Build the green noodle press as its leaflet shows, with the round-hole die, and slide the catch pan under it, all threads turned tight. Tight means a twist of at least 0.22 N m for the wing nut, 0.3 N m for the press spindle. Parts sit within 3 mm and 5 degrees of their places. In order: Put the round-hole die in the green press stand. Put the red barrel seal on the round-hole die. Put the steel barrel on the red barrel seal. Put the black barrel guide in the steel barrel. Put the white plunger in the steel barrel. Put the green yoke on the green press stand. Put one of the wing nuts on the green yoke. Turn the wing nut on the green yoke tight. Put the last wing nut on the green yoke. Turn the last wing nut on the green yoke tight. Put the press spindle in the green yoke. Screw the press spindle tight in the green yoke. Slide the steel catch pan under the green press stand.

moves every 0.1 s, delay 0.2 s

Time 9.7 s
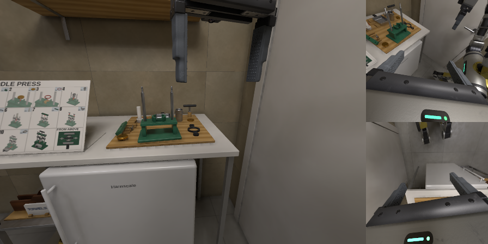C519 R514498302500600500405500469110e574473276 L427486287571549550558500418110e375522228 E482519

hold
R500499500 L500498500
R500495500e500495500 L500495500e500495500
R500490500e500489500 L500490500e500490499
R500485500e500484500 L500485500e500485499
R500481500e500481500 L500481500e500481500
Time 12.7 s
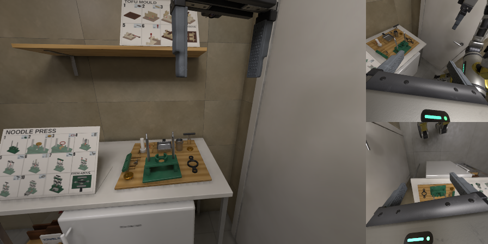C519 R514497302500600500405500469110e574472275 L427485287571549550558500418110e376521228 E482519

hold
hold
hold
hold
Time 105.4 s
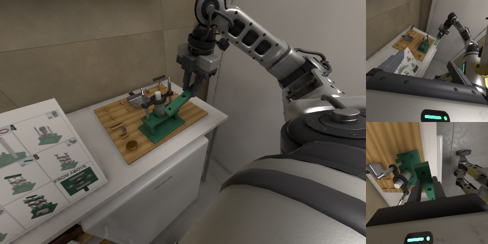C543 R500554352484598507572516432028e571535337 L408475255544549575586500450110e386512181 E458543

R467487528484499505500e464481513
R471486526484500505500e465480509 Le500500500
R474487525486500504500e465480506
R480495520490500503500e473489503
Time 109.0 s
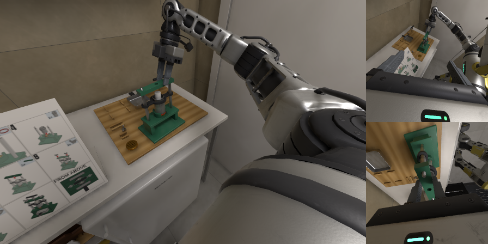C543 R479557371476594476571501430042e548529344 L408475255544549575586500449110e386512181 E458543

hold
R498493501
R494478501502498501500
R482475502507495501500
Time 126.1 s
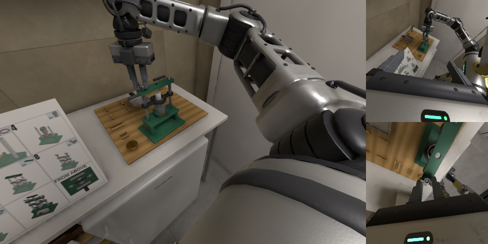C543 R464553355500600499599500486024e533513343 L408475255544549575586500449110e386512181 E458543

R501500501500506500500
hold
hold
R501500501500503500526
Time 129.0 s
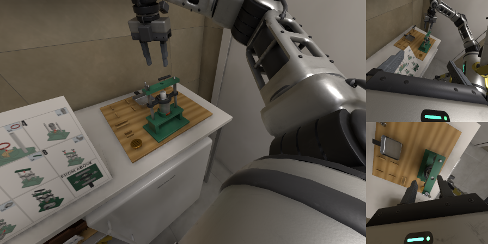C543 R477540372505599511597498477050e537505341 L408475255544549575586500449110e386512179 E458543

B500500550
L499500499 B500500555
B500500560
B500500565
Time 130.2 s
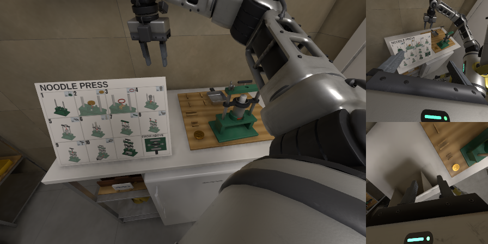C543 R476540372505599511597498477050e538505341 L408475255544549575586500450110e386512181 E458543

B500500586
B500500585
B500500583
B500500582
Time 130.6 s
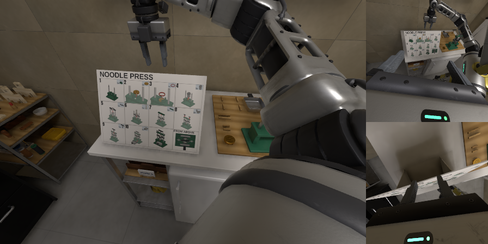C543 R476540372505599511597498477050e535505342 L408475255544549575586500450110e387512177 E458543

B500500580
B500500577
B500500573
B500500569
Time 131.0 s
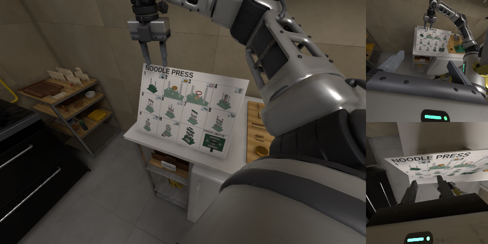C543 R476540372505599511597498477050e535505342 L408475255544549575586500450110e387512177 E458543

B500500565
B500500560
B500500555
B500500549
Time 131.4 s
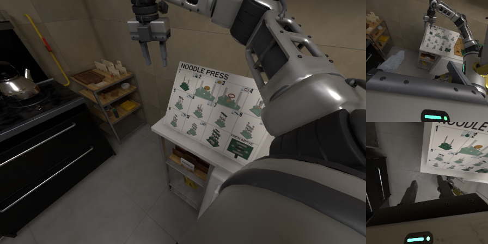C543 R476540372505599511597498477050e536505341 L408475255544549575586500450110e387512178 E458543

R501500500 L501500501 B500500543
B500500537
R501500501 B500500530
B500500523
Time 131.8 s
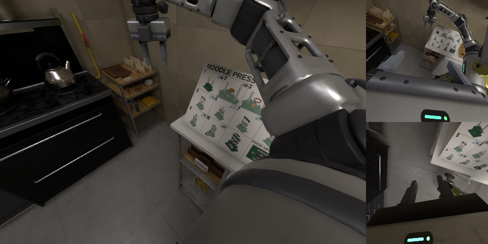C543 R477540372505599511597498477050e537505341 L408475255544549575586500449110e387512179 E458543

B500500517
R501500500 L500500501 B500500510
B499500503
B493500500
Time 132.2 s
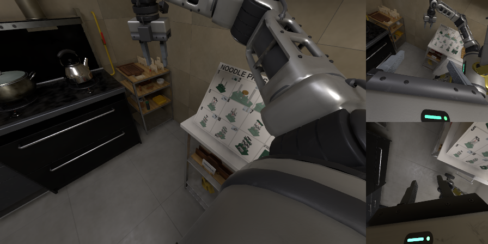C543 R477540372505599511597498477050e538505341 L408475255544549575586500449110e386512181 E458543

B484500499
B475500500
B466500500
B458500500
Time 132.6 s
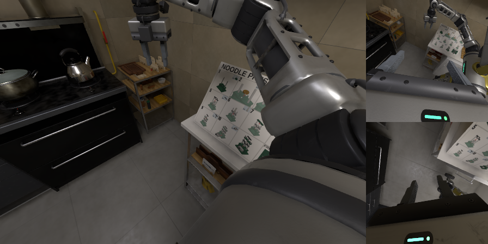C543 R477541372505599511597498477050e540505339 L408475255544549575586499449110e387512179 E458543

B450500500
B444500500
B439500500
B435500499
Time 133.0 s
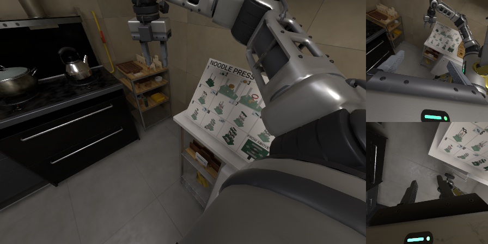C543 R477540372505599511597498477050e541505338 L408475255544549575586500449110e388512178 E458543

B432500499
B430500500
B430500500
B431500500
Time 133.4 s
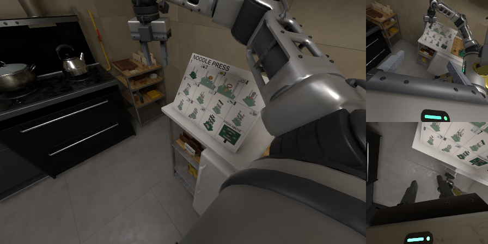C543 R477540372505599511597498477050e541505338 L408475255544549575586500449110e388512178 E458543

B433500499
B436500499
B441500500
B447500500
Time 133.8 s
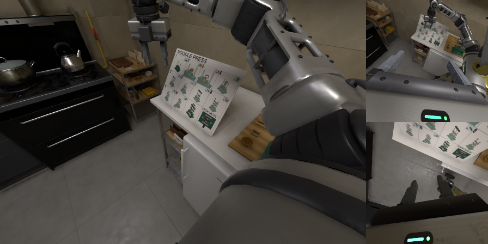C543 R477540372505599511597498477050e541505338 L408475255544549575586500449110e388512178 E458543

B454500500
B461500500
B469500500
B478500500
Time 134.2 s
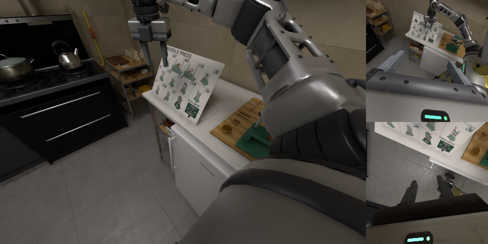C543 R477540372505599511597498477050e540505340 L408475255544549575586500450110e387512180 E458543

B488500500
B496500498
B500500491
B501500480
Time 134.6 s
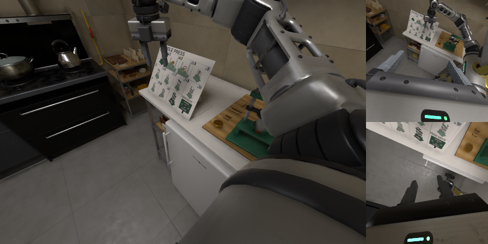C543 R477540372505599511597498477050e539505341 L408475255544549575586500450110e386512181 E458543

R502500500 B500500467
L502500501 B499500456
R502500501 B499500446
B500500438
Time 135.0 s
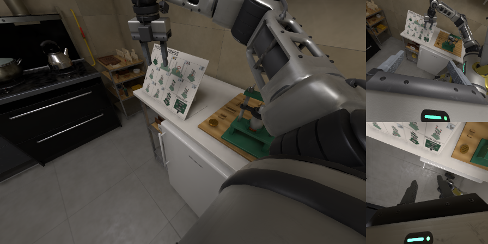C543 R477540372505599511597498477050e542505340 L408475255544549575586500449110e385512183 E458543

L500500501 B500500431
B500500426
R501500500 B500500423
B500500422
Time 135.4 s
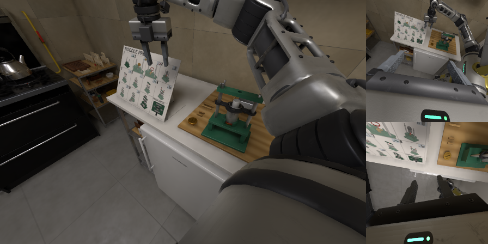C543 R478540372505599511597498477050e543506340 L408475256544549575586500449110e385512185 E458543

B500500422
B500500425
B500500430
B500500437
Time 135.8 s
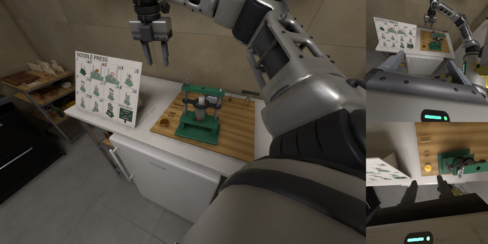C543 R478540372505599511597498477050e543506340 L408475256544549575586500449110e385512184 E458543

B500500444
B500500454
R499500500 B500500465
L499500499 B500500476
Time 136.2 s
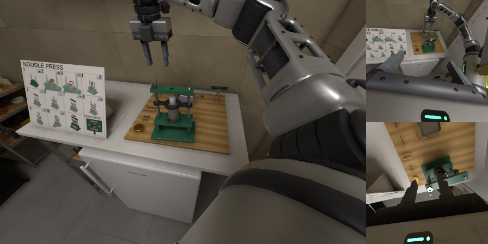C543 R478540372505599511597498477050e541506340 L408475256544549575586500449110e385512183 E458543

R498500499 B500500488
R498500499 L499500498
hold
hold
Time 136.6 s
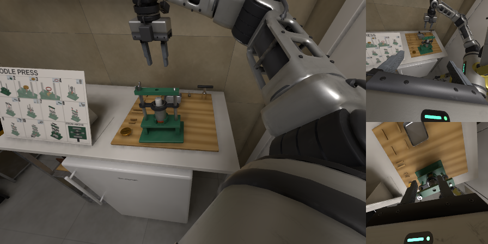C543 R477540372505599511597498477050e539505341 L408475255544549575586500449110e386512181 E458543

hold
R506505511501500500500
R512512521503500500500
R517522529505501501500
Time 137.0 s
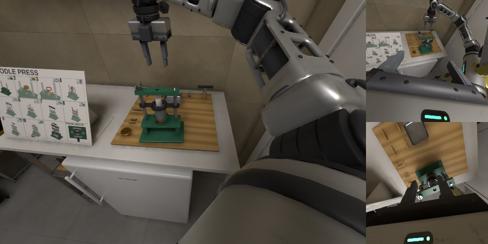C543 R477540373505599511597498477050e539506341 L408475255544549575586500449110e386512181 E458543

R518530533508501503500
R518535535510501505500
R517535535511500507500
R517535534509500509500
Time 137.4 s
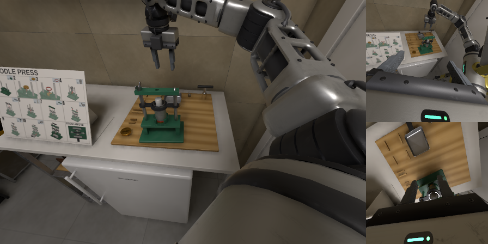C543 R484551385502598520597503476050e547512342 L408475255544549575586500449110e386512181 E458543

R517535534507501509500
R518536533504502503500
R519536533503503497500
R520536533505503491500
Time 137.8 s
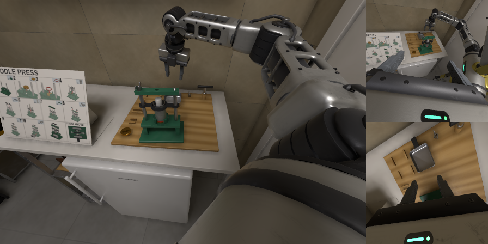C543 R491566400492595531596516476050e555520342 L408475255544549575586500449110e386512181 E458543

R522535533507504488500
R521535533508504488500
R520535533509503490500
R517533529508502493500
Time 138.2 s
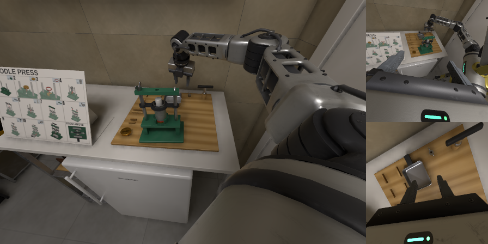C543 R500582414506592538596506471050e548526344 L408475255544549575586500449110e386512181 E458543

R514529524506501496500
R508524518
R504519513
R501511507501501500500
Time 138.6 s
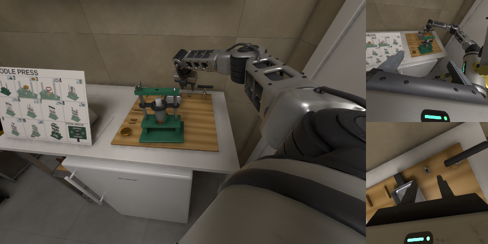C543 R507595426515587547595500469050e540533344 L408475255544549575586500449110e386512181 E458543

hold
hold
hold
hold
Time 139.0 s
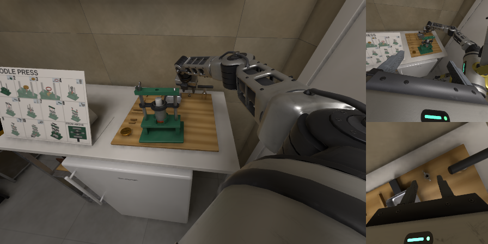C543 R508599429516587547595500469050e538535344 L408475255544549575586500449110e386512181 E458543

R501506503500495500486
R502512507500491500500
R503516509500492500500
R502516509500495500500
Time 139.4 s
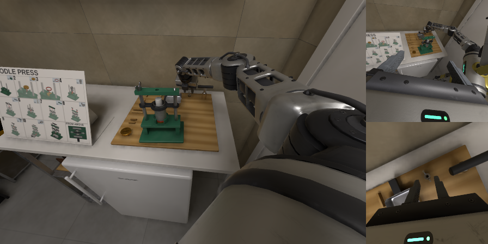C543 R509602430513587548597500475036e538536344 L408475255544549575586500449110e386512181 E458543

R501513508
R500510506
hold
R500501501
